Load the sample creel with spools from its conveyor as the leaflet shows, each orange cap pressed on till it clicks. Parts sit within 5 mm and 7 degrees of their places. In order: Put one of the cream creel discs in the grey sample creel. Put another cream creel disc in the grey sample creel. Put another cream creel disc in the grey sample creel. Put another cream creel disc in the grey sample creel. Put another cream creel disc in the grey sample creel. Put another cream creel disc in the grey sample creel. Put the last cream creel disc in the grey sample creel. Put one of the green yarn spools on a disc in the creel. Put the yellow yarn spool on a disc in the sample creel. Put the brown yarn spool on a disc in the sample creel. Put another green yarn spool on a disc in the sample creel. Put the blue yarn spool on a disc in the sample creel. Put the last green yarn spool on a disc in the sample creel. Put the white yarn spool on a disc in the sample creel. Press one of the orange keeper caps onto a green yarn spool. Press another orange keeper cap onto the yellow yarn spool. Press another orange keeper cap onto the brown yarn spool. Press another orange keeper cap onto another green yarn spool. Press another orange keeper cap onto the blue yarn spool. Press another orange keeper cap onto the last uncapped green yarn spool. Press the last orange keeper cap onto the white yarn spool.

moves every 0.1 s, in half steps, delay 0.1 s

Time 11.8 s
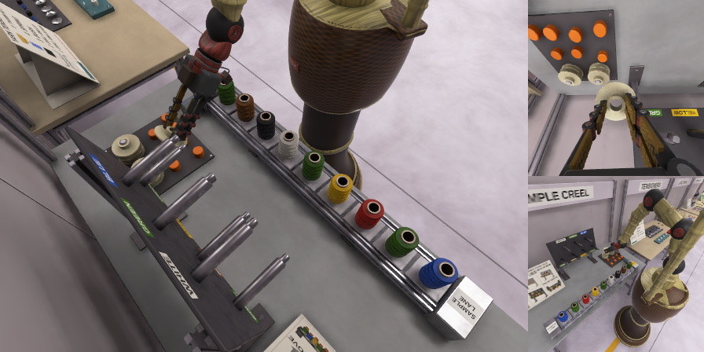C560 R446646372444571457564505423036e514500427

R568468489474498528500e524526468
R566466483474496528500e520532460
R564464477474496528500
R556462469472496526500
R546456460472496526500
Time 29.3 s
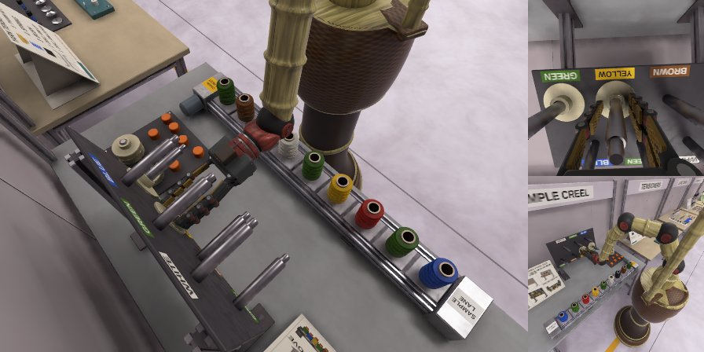C560 R457640312426521436565500424052e527528392

hold
hold
hold
R526488524
R552482547
R575474567
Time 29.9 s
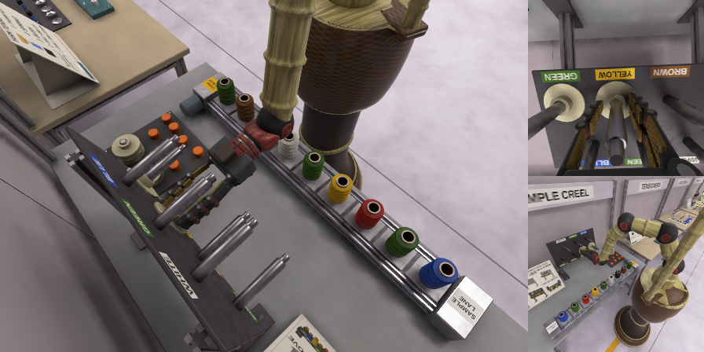C560 R458639313426521436565500424052e527527393

R583472575498500502500
R587472579
R581478579502500500506
R551496585512498492500
R517518592524496484500
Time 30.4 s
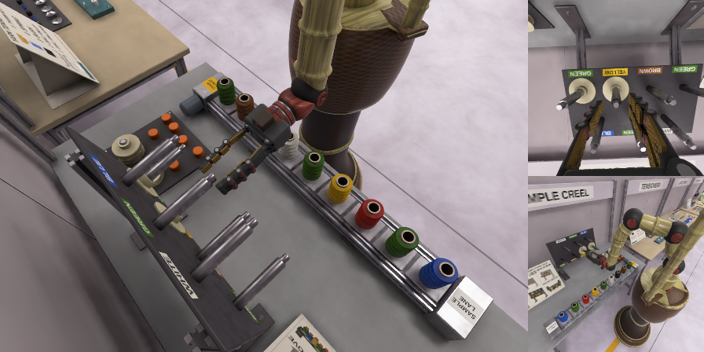C560 R478634331427521436566500425052e538517398

R481536596530498478500
R461548594532500476500
R449554587532500474500
R443554581532502472500
R439552575528504468500
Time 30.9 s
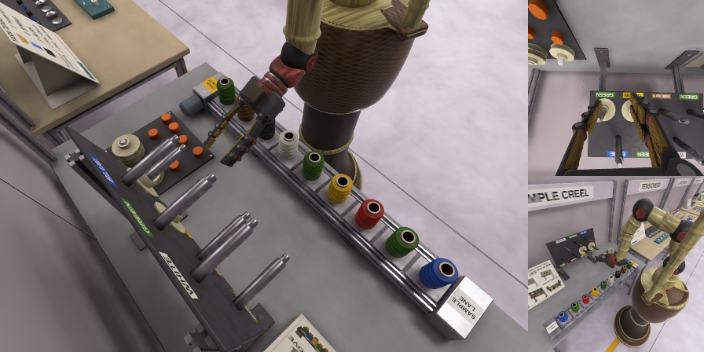C560 R474644353434549443568507427058e530507410

R435552567526504468500
R429554561524504466500
R423554555524504466500
R415550549524506466500
R414550541524508468500
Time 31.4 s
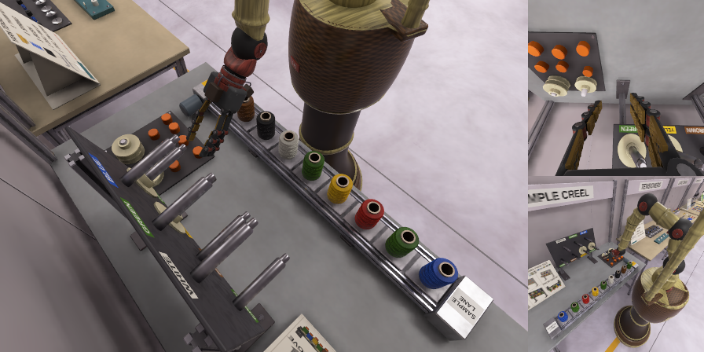C560 R457659369451576458568504427058e514506420

R410548529526508468500
R408546519526508468500
R402540507526506468500
R402540499524504468500
R402534487522502470500
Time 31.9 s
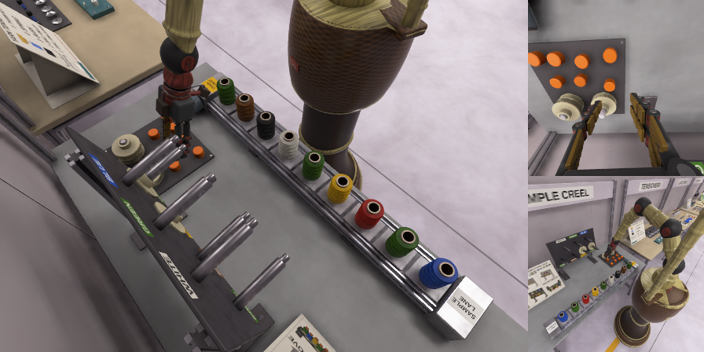C560 R433672375474595481565503424058e495516420

R410530479522500470500
R424520473518498474500
R440514477514498480500
R466506486508500490500
R488498496504500496500
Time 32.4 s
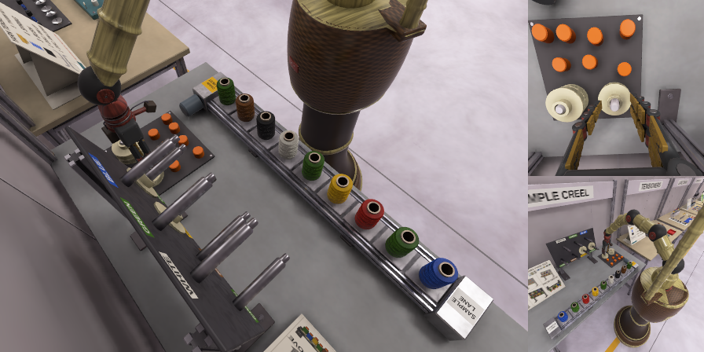C560 R411680369499600498566500425058e480540414

Re490514494
hold
hold
hold
hold
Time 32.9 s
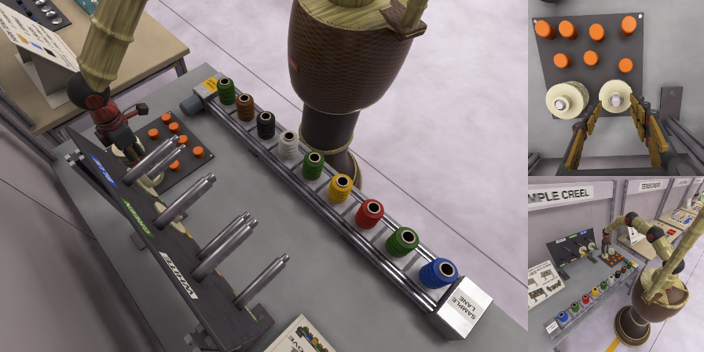C560 R409680368500600500566500425058e478543413

R502518502
R502536502
R504546504
R500532502
R502518504
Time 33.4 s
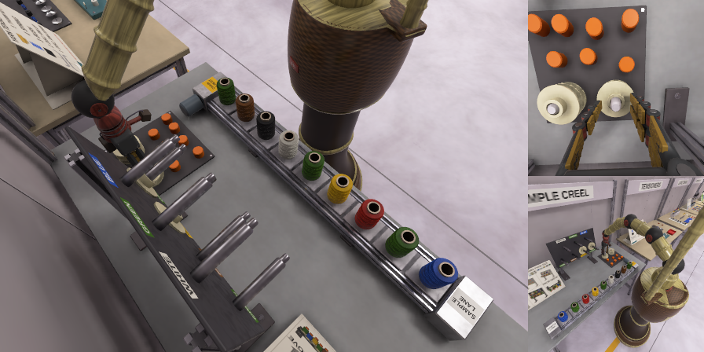C560 R409686368501600500566500425058e477549412

hold
hold
R502494502498500502464
hold
R502496502500500500500
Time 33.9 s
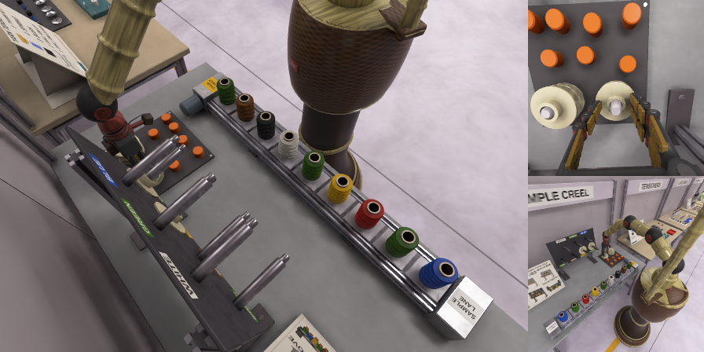C560 R409689368500600500566500425058e477550412

hold
hold
hold
hold
hold
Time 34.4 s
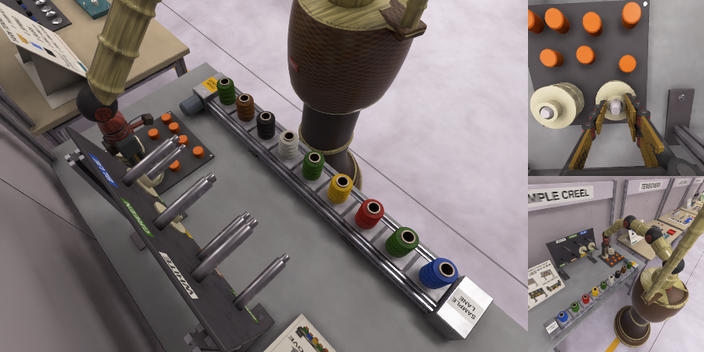C560 R409689368500600500566500425037e477550412

R500492504
R500478504
R502458502
R502440502
R504434504
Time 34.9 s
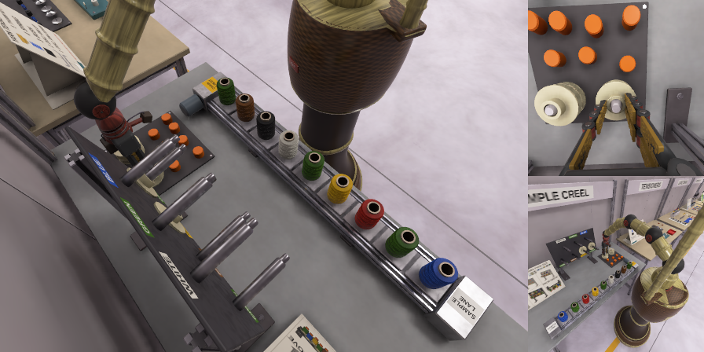C560 R409686368500600500566500425036e477547413

R502440504
R500454502
R500474502
R500488502
hold
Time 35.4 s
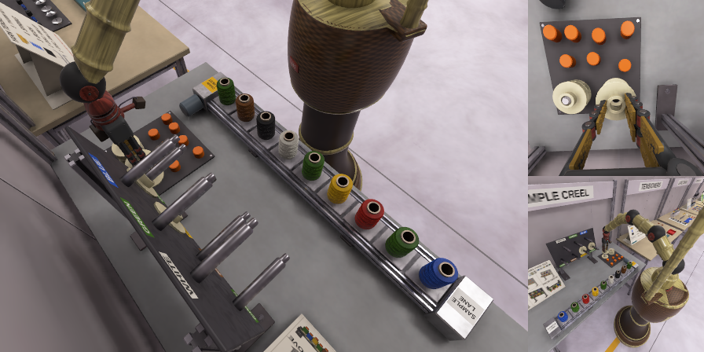C560 R409673368500600500566500425036e479539414

hold
hold
hold
hold
hold
hold
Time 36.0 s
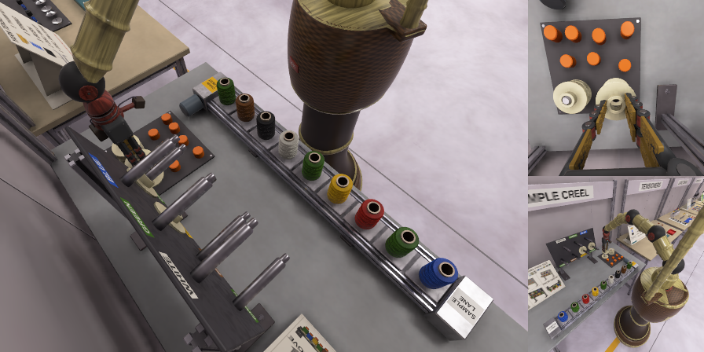C560 R409674368500600500566500425036e479538414

R524478506494500508500
R548460509490500516500
R580450509484500524500
R598454509482498524500
R608464503480496524500
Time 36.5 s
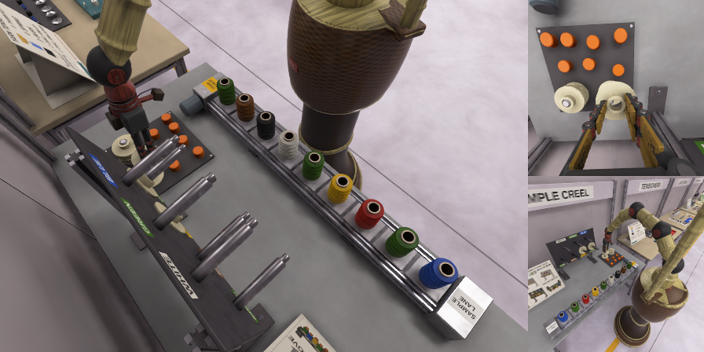C560 R420667369488599491566502425036e487524416

R604468497480494524500
R602472491480492524500
R602470487478492524500
R604470481478490522500
R606468475476490522500
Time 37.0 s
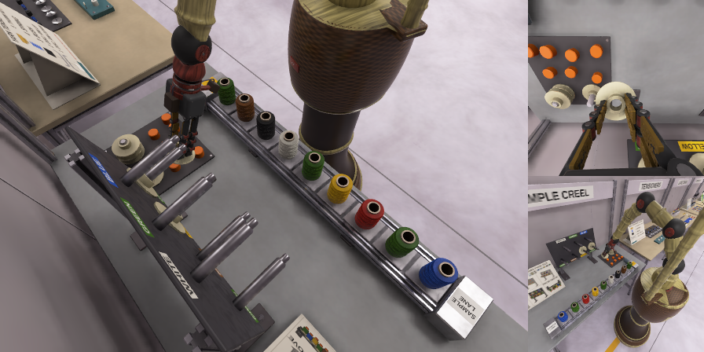C560 R446659367467590472569503428036e506506420

R604466463478490524500
R600466459478492526500
R594466453480494528500
R591466449480496530500
R585462443480498530500
